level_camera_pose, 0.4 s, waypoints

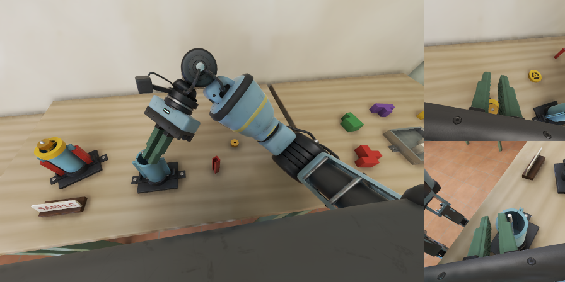R -134 306 183, -51 61 -60, -75 2 66, 12. L -418 188 234, 24 55 80, 96 0 -29, 13. Base. Head -8 54. Camera 446, 0 81 59, 100 0 0
R466577296449561440425502566012 L395547308524555580596500471013 B500500500 E500500

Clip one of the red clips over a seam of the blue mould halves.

R470573299449561440425502566012 L395547309
